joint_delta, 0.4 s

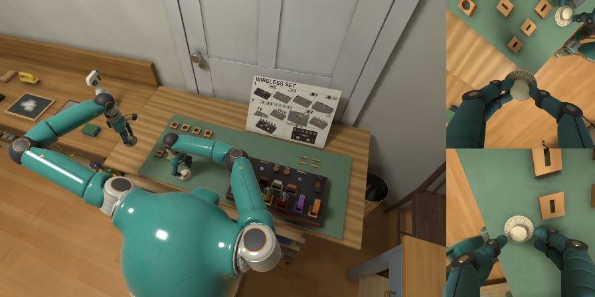R joints 97 -7 -77 65 -99 85 -80, 334 223 63, 0 0 -100, 99 -17 0, 42, tips 0 -30 145, 12 29 146, -12 29 146. L joints 67 116 -58 117 -70 81 -122, 327 461 228, 0 -1 -100, -79 -62 0, 23, tips 0 21 145, 12 -19 147, -12 -19 146. Torso joints 474. Base. Camera -133 -262 1118, 50 27 -82, 36 -93 -8

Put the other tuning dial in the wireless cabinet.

R495499496500496494501501t500500500i500500500m500500500 L500500500500500500500485t500488496i500510497m500508498 B500500500
